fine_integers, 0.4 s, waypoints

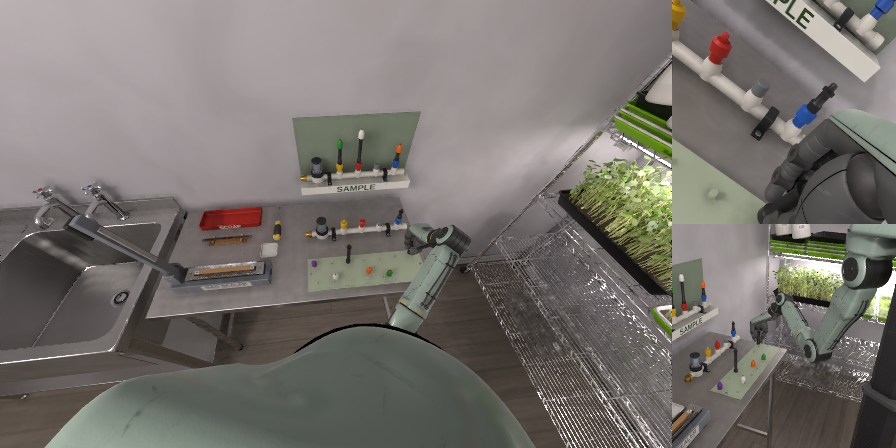R 668 -36 63, 0 0 -100, 86 51 0, 6, tips 20 40 149, 31 67 150, 8 64 150, -13 48 79. Base. Head 25 51. Camera 100 32 818, 57 27 -78, 42 -91 0
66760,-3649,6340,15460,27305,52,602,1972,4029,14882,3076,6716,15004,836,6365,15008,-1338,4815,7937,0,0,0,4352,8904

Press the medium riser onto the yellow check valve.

66522,4913,9895,15469,27322,40,0,1994,5169,14535,2960,6186,14754,823,5918,14802,-1337,4819,7382,-13,0,-3,4335,8903
